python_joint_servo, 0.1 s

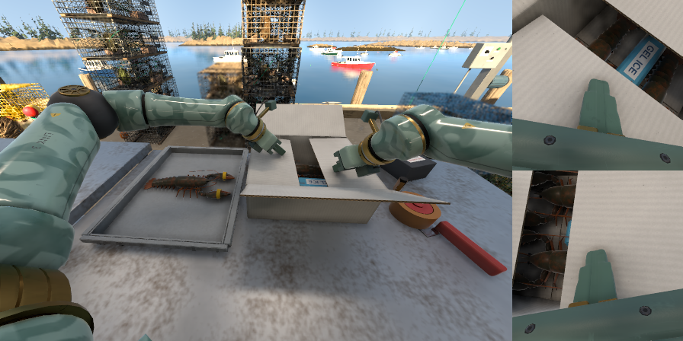R joints 124 13 -108 78 -100 53 11, 683 40 912, 44 42 -79, 69 -72 1, 0. L joints 126 52 -114 95 -97 41 -1, 693 223 906, 59 -41 -70, -58 -82 0, 0. Torso joints 162. Base. Head 31 38. Camera 226 44 1206, 68 40 -61, 51 -86 0
right.servo_j([2.166, 0.223, -1.880, 1.363, -1.751, 0.917, 0.189])
right.gripper.move(0.000)
left.servo_j([2.204, 0.902, -1.985, 1.663, -1.685, 0.709, -0.026])
left.gripper.move(0.000)
torso.move(0.162)
base.move(0.000, 0.000, 0.000)
head.move(0.532, 0.658)

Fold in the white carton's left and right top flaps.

right.servo_j([2.159, 0.210, -1.894, 1.367, -1.773, 0.915, 0.229])
left.servo_j([2.186, 0.903, -1.988, 1.663, -1.695, 0.692, -0.016])
